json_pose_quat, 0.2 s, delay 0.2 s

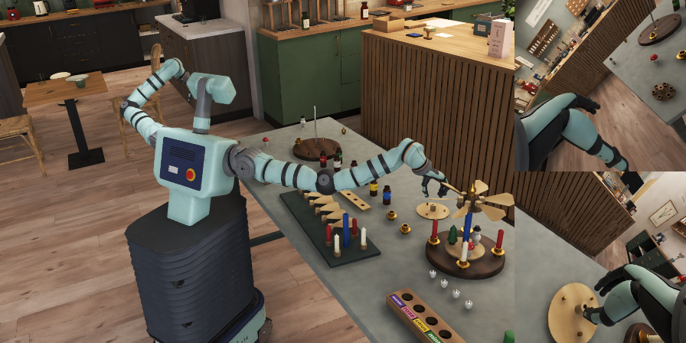R 379 -835 70, 0 1 -100, 64 -77 0, 32, tips 13 17 104, 18 62 105, 3 61 105. L 502 376 223, 0 0 -100, -91 42 0, 81, tips 13 10 103, 18 -89 104, 3 -90 105. Base. Camera -1059 -1270 928, 68 58 -45, 60 -79 -10
{"right": {"position": [0.379, -0.835, 0.070], "rotation": [0.002, -0.941, -0.338, -0.002], "gripper": 0.032, "thumb": [0.013, 0.017, 0.104], "index": [0.018, 0.062, 0.105], "middle": [0.003, 0.061, 0.105]}, "left": {"position": [0.502, 0.376, 0.223], "rotation": [0.001, 0.538, -0.843, -0.002], "gripper": 0.081, "thumb": [0.013, 0.010, 0.103], "index": [0.018, -0.089, 0.104], "middle": [0.003, -0.090, 0.105]}, "base": [0.000, 0.000, 0.000]}

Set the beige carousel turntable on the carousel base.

{"right": {"position": [0.379, -0.837, 0.067], "rotation": [0.001, -0.943, -0.332, -0.001]}, "left": {"position": [0.502, 0.377, 0.223], "rotation": [0.002, 0.538, -0.843, -0.001]}}
